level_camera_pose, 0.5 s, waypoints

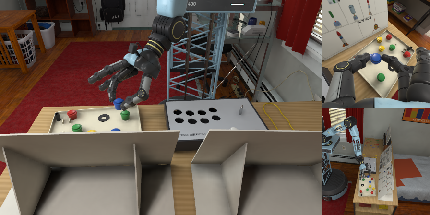R -127 411 606, -55 62 -56, -76 -10 64, 29, tips 0 -28 176, 30 111 168, 0 24 178, -30 111 168. Camera 537, 0 59 81, 100 0 0
R468603402445562444424490564029t500500500i500500500m500500500r500500500

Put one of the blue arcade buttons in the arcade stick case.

R504607402469562428406491532014t500503499m500495499
